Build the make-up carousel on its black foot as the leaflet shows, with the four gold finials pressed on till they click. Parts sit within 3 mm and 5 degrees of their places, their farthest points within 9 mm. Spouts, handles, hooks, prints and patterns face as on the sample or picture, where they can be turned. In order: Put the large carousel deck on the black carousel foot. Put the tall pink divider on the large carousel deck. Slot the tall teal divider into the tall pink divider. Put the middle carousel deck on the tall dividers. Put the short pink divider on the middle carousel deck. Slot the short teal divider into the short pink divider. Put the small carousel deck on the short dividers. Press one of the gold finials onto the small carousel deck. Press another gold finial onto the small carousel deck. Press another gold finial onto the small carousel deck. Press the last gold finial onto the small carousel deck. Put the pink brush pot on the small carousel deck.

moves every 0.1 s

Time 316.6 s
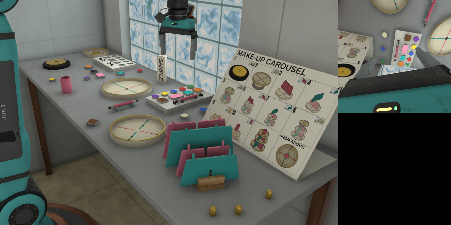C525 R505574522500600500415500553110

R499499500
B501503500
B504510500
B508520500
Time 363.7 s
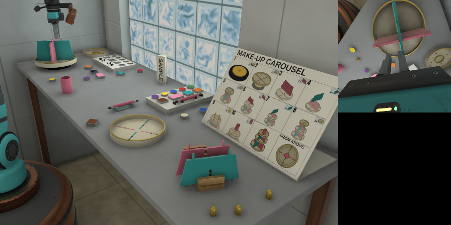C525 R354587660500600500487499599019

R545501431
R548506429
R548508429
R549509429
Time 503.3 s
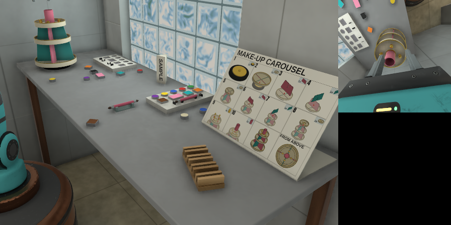C525 R343541652500600500412500453058

hold
hold
hold
hold
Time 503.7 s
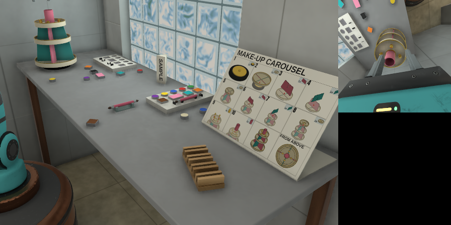C525 R343541652500600500412500453058

done
